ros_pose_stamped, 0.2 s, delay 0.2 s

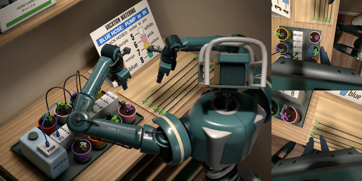R 464 -4 181, 15 19 -97, 80 -60 1, 22. L 429 202 258, 6 -26 -97, -97 -23 0, 22. Base. Camera -746 791 1488, 63 -35 -69, -48 -88 1
right_pose: {position: {x: 0.4641, y: -0.0037, z: 0.1806}, orientation: {x: -0.887, y: -0.445, z: -0.109, w: 0.051}}
right_gripper: {position: 0.0215}
left_pose: {position: {x: 0.4289, y: 0.2021, z: 0.2582}, orientation: {x: 0.777, y: -0.615, z: 0.102, w: 0.084}}
left_gripper: {position: 0.0215}
base: {forward: 0.0000, left: 0.0000, turn_left: 0.000}

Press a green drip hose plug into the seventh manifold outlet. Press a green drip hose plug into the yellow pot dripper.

right_pose: {position: {x: 0.4636, y: -0.0028, z: 0.1808}, orientation: {x: -0.887, y: -0.445, z: -0.109, w: 0.050}}
left_pose: {position: {x: 0.4284, y: 0.2030, z: 0.2583}, orientation: {x: 0.777, y: -0.615, z: 0.103, w: 0.084}}
base: {forward: 0.0088, left: -0.0303, turn_left: -0.047}
